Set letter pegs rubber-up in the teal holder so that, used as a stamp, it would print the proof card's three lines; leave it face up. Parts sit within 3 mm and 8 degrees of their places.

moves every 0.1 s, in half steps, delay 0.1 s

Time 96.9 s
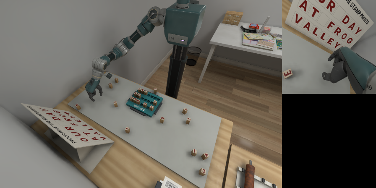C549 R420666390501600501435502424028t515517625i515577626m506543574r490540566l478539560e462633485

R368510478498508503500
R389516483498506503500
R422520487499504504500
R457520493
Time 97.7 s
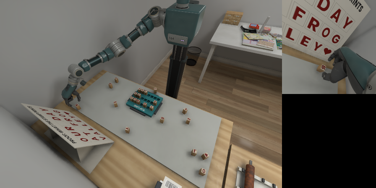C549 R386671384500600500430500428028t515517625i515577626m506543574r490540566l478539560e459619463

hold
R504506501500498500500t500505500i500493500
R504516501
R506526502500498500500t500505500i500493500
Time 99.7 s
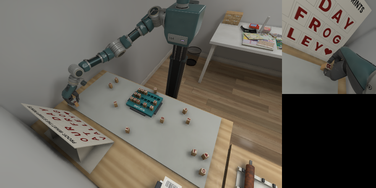C549 R386670384500600500432500427007t515528624i516558626m506544568r490540560l479540554e459619463

R504454501
R504470501m500500497r500501498l500501498
hold
hold
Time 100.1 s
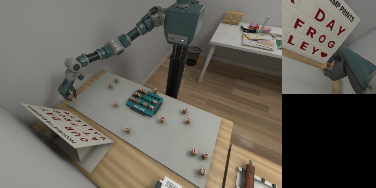C549 R386660384500600500432500427007t515528624i516558626m506544565r490541558l478541552e457617464

Rt502512497m500501498r500501499l500501499
hold
hold
R505498503r500502499
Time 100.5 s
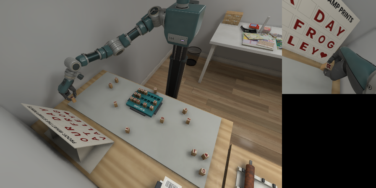C549 R386659384500600500432500427008t515528624i516558626m506545563r490542557l478542551e457617464

R505496503
hold
hold
hold
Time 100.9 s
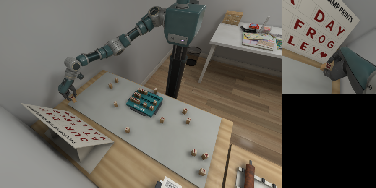C549 R386659384500600500432500427008t515528624i516558626m506545562r490543556l478542551e457617464

R504498501 B500502500
B500510500
B500521500
B500532500
B500542500
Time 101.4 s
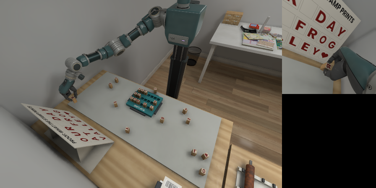C549 R389660383501600500432500427008t515528624i516558626m506545562r490543556l478542551e460617463

B501551500
B501559499
B501564499
B500568500
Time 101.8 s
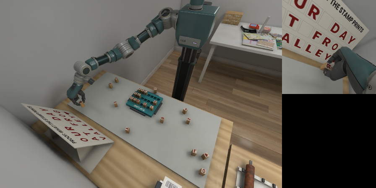C549 R406659371500600500432500427008t515528624i516558626m506545562r490543556l478542551e477617452

B500570500
B500571500
B501569499
B501566500
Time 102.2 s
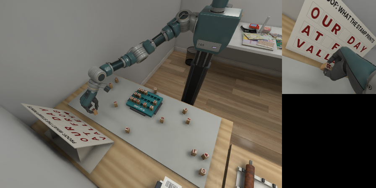C549 R431659356500600500432500427008t515528624i516558626m506545562r490543556l478542551e501617437

B501561500
B500554500
B500546499
B500536499
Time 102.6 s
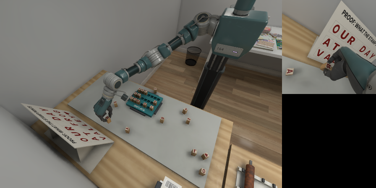C549 R452659342500600500432500427008t515528624i516558626m506545562r490543556l478542551e523617423

B500526500
B500515500
hold
hold
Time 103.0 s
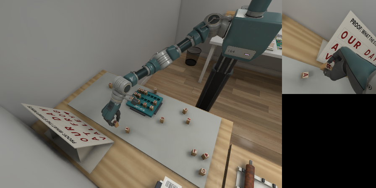C549 R462659336500600500432500427008t515528624i516558626m506545562r490543556l478542551e533617417

hold
hold
hold
hold
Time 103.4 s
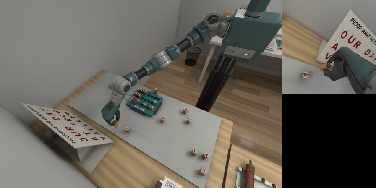C549 R461660337500600500432500427008t515528624i516558626m506545562r490543556l478542551e533617417

hold
hold
R507498507500504500500
R516498515500510500500
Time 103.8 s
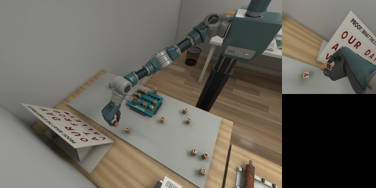C549 R462659337500600500432500427008t515528624i516558626m506545562r490543556l478542551e533617417

R535498537500526500500
R556498561500542500500
R576498585500558500500
R588498599501568498500
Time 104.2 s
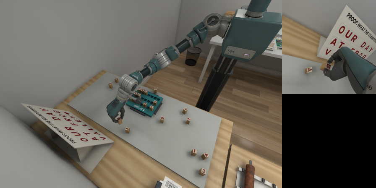C549 R468659343500600500420500440008t515528624i516558626m506545562r490543556l478542551e534624427

R596498608501576498500
R599500612501580498500
R599502615501582498500
R597502611501580498500
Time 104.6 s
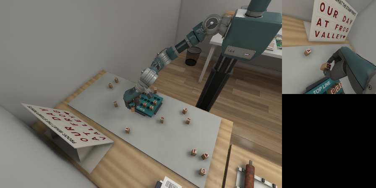C549 R486659365499600499401499488008t515528624i516558626m506545562r490543556l478542551e539634444

R574504584502562497500
R545510551504538498500
R529510526501522498500e481478521
R527512525501520498500e436420547
